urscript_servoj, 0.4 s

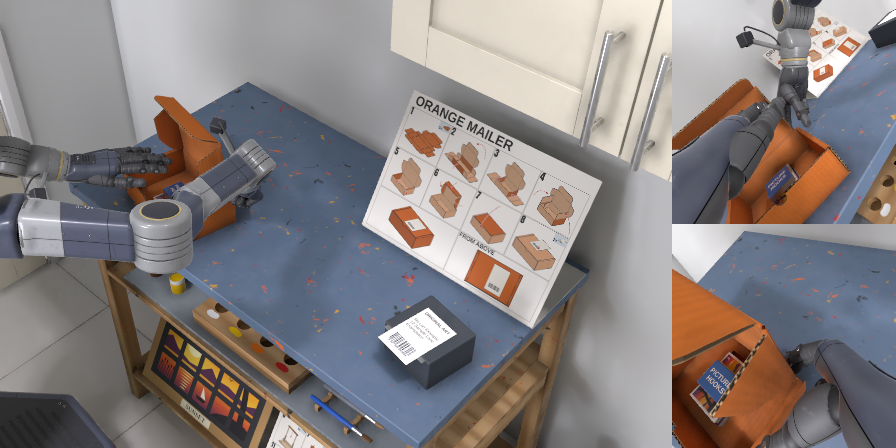R joints 42 88 -105 63 128 -55 10, 569 -154 858, -44 52 -73, 90 25 -36, 92, tips 15 -7 125, 24 100 125, 6 100 126, -10 40 66, -21 39 60. L joints 20 32 -82 119 -13 -75 47, 420 -74 894, 41 -20 -89, -79 40 -46, 30, tips 56 -104 74, 27 -143 97, 4 -153 102, -17 -143 100, -39 -123 85. Torso joints 506. Base. Camera -169 -1323 2039, 50 54 -68, 74 -67 0
servoj([0.7295, 1.5285, -1.8280, 1.1031, 2.2382, -0.9620, 0.1800]) # right
rq_move(12) # right
set_thumb([0.015, -0.007, 0.125]) # right
set_index([0.024, 0.100, 0.125]) # right
set_middle([0.006, 0.100, 0.126]) # right
set_ring([-0.010, 0.040, 0.066]) # right
set_little([-0.021, 0.039, 0.060]) # right
servoj([0.3497, 0.5509, -1.4362, 2.0852, -0.2187, -1.3083, 0.8169]) # left
rq_move(177) # left
set_thumb([0.056, -0.104, 0.074]) # left
set_index([0.027, -0.143, 0.097]) # left
set_middle([0.004, -0.153, 0.102]) # left
set_ring([-0.017, -0.143, 0.100]) # left
set_little([-0.039, -0.123, 0.085]) # left
set_torso([0.506])
set_base([0.000, 0.000, 0.0000])

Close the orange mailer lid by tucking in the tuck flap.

rq_move(10) # right
servoj([0.3018, 0.6402, -1.3380, 2.0458, -0.3046, -1.1474, 0.8679]) # left
set_index([0.027, -0.144, 0.096]) # left
set_ring([-0.017, -0.146, 0.096]) # left
set_base([0.000, 0.000, -0.0002])
